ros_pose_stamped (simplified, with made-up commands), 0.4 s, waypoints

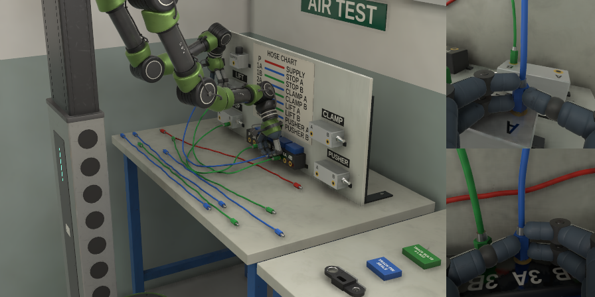R 559 -88 886, 1 12 -99, -8 99 12, 3, tips 0 -9 127, 12 11 131, -12 12 132. L 559 304 1037, -1 -27 -96, 0 96 -27, 3, tips 0 10 126, 12 -9 131, -12 -12 131. Base. Camera -659 -2024 1776, 44 83 -35, 88 -47 -1
right_pose: {position: {x: 0.5587, y: -0.0879, z: 0.8862}, orientation: {x: -0.041, y: 0.997, z: 0.060, w: 0.007}}
right_gripper: {position: 0.0035}
right_thumb: {thumb_x: 0.0000, thumb_y: -0.0087, thumb_z: 0.1268}
right_index: {index_x: 0.0115, index_y: 0.0114, index_z: 0.1307}
right_middle: {middle_x: -0.0115, middle_y: 0.0122, middle_z: 0.1318}
left_pose: {position: {x: 0.5594, y: 0.3035, z: 1.0372}, orientation: {x: -0.001, y: -0.990, z: 0.138, w: 0.005}}
left_gripper: {position: 0.0033}
left_thumb: {thumb_x: 0.0000, thumb_y: 0.0099, thumb_z: 0.1260}
left_index: {index_x: 0.0115, index_y: -0.0091, index_z: 0.1309}
left_middle: {middle_x: -0.0115, middle_y: -0.0118, middle_z: 0.1314}
base: {forward: 0.0000, left: 0.0000, turn_left: 0.000}

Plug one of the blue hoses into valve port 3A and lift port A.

right_pose: {position: {x: 0.5719, y: -0.0870, z: 0.8887}, orientation: {x: -0.041, y: 0.997, z: 0.061, w: 0.012}}
right_gripper: {position: 0.0000}
right_thumb: {thumb_x: 0.0000, thumb_y: 0.0056, thumb_z: 0.1166}
right_index: {index_x: 0.0115, index_y: -0.0027, index_z: 0.1216}
right_middle: {middle_x: -0.0115, middle_y: -0.0043, middle_z: 0.1213}
left_pose: {position: {x: 0.5717, y: 0.3045, z: 1.0388}, orientation: {x: 0.000, y: -0.991, z: 0.137, w: 0.005}}
left_gripper: {position: 0.0000}
left_thumb: {thumb_x: 0.0000, thumb_y: -0.0041, thumb_z: 0.1161}
left_index: {index_x: 0.0115, index_y: 0.0045, index_z: 0.1223}
left_middle: {middle_x: -0.0115, middle_y: 0.0025, middle_z: 0.1222}
base: {forward: 0.0006, left: 0.0000, turn_left: -0.001}
